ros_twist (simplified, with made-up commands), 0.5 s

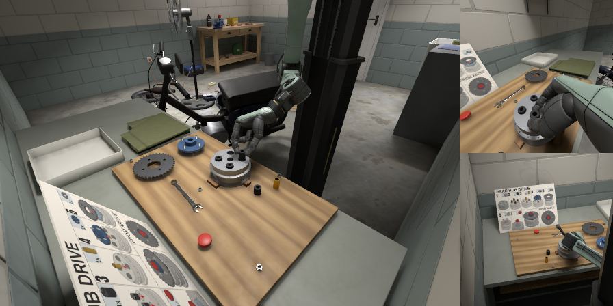R 412 252 121, 46 46 -76, 69 -72 -1, 6, tips 20 38 148, 21 74 150, 8 53 76, -13 51 67. Base. Camera 668 815 534, -29 -77 -56, -93 36 -2

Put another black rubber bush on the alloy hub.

twist: {linear: {x: -0.001, y: -0.003, z: -0.015}, angular: {x: 0.01, y: 0.02, z: 0.00}}
gripper: {position: 0.000}
thumb: {thumb_x: 0.000, thumb_y: 0.000, thumb_z: 0.000}
index: {index_x: 0.000, index_y: 0.000, index_z: 0.000}
middle: {middle_x: 0.000, middle_y: 0.000, middle_z: 0.000}
ring: {ring_x: 0.000, ring_y: 0.000, ring_z: 0.000}
cmd_vel: {linear: {x: 0.000, y: 0.000}, angular: {z: 0.000}}
